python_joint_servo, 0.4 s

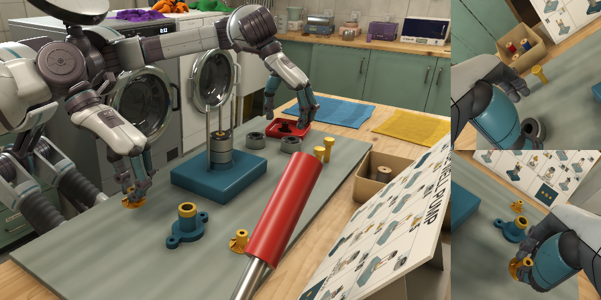R joints 137 84 -82 134 -111 85 -118, 602 -381 992, 4 0 -100, 97 -24 4, 8, tips 22 45 152, 34 72 154, 8 74 154. L joints 138 37 -86 102 73 -76 53, 811 40 1022, 0 0 -100, -97 25 0, 75, tips 22 -10 153, 33 -106 155, 9 -105 155. Torso joints 275. Camera 989 -890 1374, -32 84 -44, 93 36 1
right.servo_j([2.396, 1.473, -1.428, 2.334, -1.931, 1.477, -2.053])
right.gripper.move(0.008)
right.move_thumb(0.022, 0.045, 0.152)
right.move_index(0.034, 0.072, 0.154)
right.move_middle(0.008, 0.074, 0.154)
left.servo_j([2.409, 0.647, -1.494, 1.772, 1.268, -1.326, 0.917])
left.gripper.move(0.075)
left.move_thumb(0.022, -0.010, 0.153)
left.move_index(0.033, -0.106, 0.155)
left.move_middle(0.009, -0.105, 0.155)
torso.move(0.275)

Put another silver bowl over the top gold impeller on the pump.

right.servo_j([2.394, 1.474, -1.430, 2.334, -1.933, 1.475, -2.053])
right.gripper.move(0.000)
right.move_thumb(0.024, 0.066, 0.144)
right.move_index(0.032, 0.061, 0.150)
right.move_middle(0.008, 0.064, 0.149)
left.servo_j([2.361, 0.693, -1.522, 1.771, 1.229, -1.263, 0.885])
left.move_middle(0.009, -0.106, 0.155)
torso.move(0.277)
